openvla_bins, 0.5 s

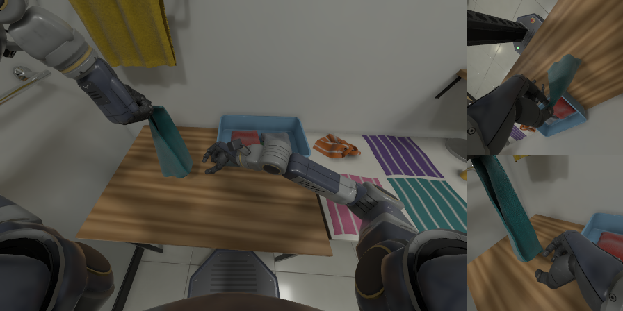R -90 33 519, -72 57 40, -30 -77 57, 17, tips 15 24 124, 15 70 125, 6 43 74, -10 40 66, -21 39 59. L -209 -118 380, 30 -22 93, -7 -97 -21, 0, tips 19 -38 123, 16 -54 124, 7 -45 63, -10 -43 56, -22 -41 51. Base. Head 0 52. Camera 615, 0 -61 -79

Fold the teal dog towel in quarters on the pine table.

105 139 124 124 154 176 43 128 128 129 128 127 128 128 128 129 128 128 128 128 128 128 128 128 128 128 128 128 0 128 128 128 128 128 128 128 128 128 128 128 128 128 128 128 128 128 128 128 128
